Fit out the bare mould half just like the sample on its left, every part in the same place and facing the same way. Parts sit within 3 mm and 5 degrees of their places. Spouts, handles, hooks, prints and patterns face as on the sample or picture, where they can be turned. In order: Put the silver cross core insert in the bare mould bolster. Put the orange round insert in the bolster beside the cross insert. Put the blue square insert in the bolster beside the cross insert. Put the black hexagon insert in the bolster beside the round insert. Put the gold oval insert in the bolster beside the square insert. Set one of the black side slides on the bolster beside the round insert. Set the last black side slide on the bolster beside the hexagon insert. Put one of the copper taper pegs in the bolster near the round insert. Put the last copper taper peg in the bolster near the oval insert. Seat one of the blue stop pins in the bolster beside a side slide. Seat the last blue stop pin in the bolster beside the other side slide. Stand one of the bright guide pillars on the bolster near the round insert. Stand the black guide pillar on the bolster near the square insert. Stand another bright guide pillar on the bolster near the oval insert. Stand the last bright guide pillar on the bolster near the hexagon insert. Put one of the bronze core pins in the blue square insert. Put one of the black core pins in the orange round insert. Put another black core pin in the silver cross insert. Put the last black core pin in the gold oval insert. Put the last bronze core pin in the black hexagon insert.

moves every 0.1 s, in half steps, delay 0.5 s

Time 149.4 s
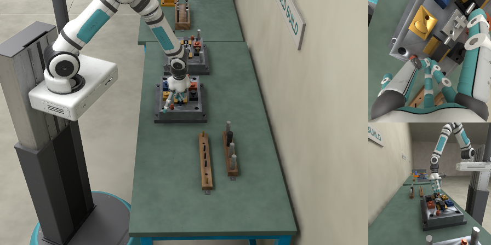C539 R498793657499597526596508473000t500493647i601467638m504504650r492505647l399467638e448646620

R497506497
Rt500503498
R498506494m496501499
R498506494t500503498
R499506496m497501499
Rt500502498
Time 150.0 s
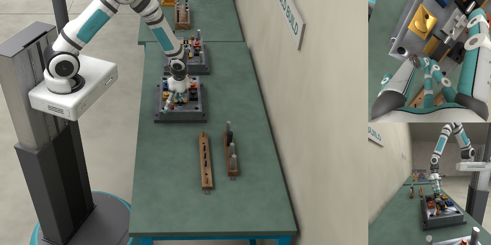C539 R498793656500597526596508473000t500492646i601467638m504503650r492504646l399467638e448646619

Rm497501498
hold
R495496497m497501498r503499499
R497494497m497500498r503499499
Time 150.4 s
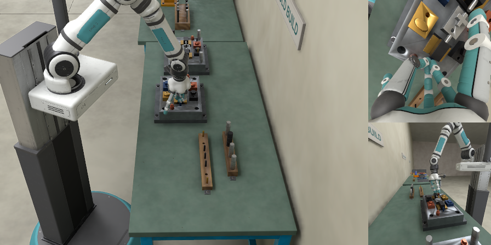C539 R498795656499597526596508473000t500492646i601467638m504503650r492505646l399467638e449647619

R499490496
R502488491
R503490489t500502500
hold
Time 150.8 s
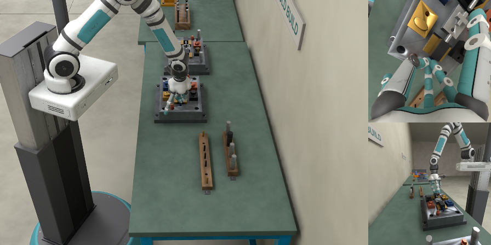C539 R498795656499597526596508473000t500493645i601467638m505505650r492505646l399467638e449647619

hold
Rt500502499
hold
R501496498i501500499m496498499
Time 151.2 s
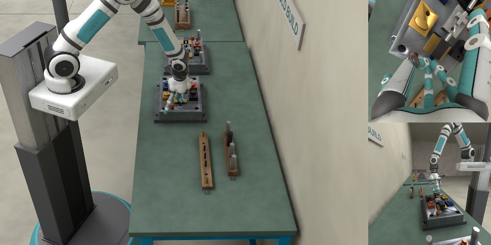C539 R498793654499597526596508473000t500493644i601467638m505506649r492505646l399467638e448646618

R517496495t500498500i504499497m499502500r501502499l497499498
R535496492t500491501i509497493m503507500r498506500l492497494
R550496487t500488501i510497492m506511497r496508500l490497492
R554494486i508497493m506511498l492497493
R549494490m504506499r498504501
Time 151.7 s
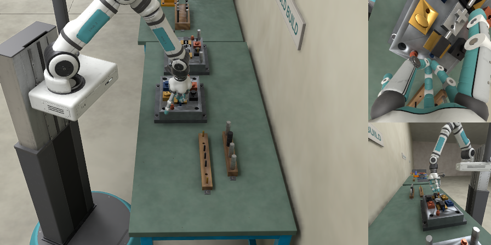C539 R499793654499597526596508473000t500494645i601467638m505506649r492505647l399467638e448646618

R535496492t500499501i502499498m501502500
R517496495t500501501m500499500r501501500
hold
R496498499t500501500m499498500r501500500
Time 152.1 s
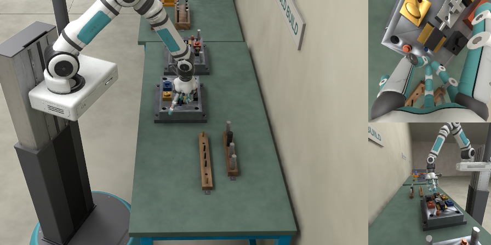C539 R508792652499597526596508473014t500484646i610464632m508513648r490511646l391465632e452649616

hold
hold
R494498500
R478500504t500504500m498496500r503497500
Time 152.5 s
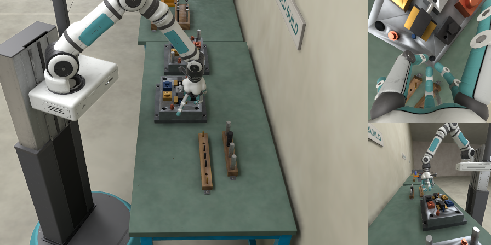C539 R515791651499597526596508473020t500482647i613463629m511516647r489514647l388463629e454651615

R460500512t500505500m497495500r503495500
R443500519t500505500m497494499r504495499
R435502521t500505500m496494499r504495499
R448508515t500505500m496494499r504495499
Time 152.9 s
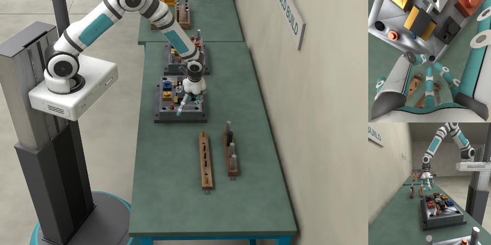C539 R514792651499597526596508473019t500483647i613463629m510515647r490514647l388463629e454651616

R467510510t500505499m495494501r504495500
R484508503t500505500m495495501r505495502
Rt500505497i499500501m495495495r505496496l501500501
Rt500513492i496502504m489488491r510489490l504501504
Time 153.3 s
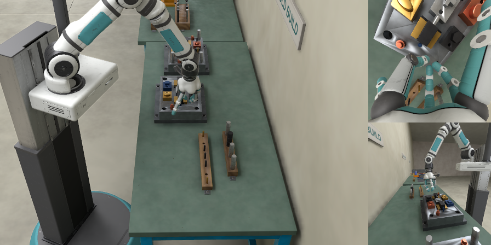C539 R505792654499597526596508473008t500488647i613463629m507510647r493510647l388463629e450647618

Rt500515491i494502505m487486491r511488489l506502505
R496500501t500507497i494502505m492492497r507494496l506502505
R496504501t500502499i494502505m494496498r505497498l506502505
R498510499i494502505l506502505
